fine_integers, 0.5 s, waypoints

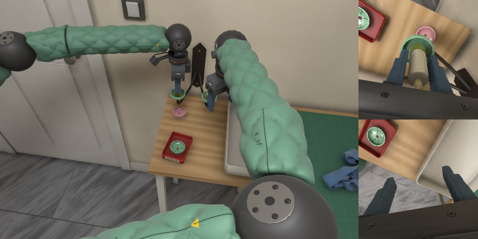R 775 -512 248, 0 0 -100, 80 -60 0, 74. L 863 -321 182, 0 0 -100, 92 39 0, 32. Camera 164 -612 852, 61 25 -75, 38 -93 0
77487,-51173,24841,28077,14065,-29,7427,86349,-32135,18180,-17367,-26118,-27,3216

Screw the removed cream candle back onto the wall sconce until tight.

77464,-51167,24868,28078,14066,-30,7427,86343,-32109,18275,-955,-31381,-11,3216
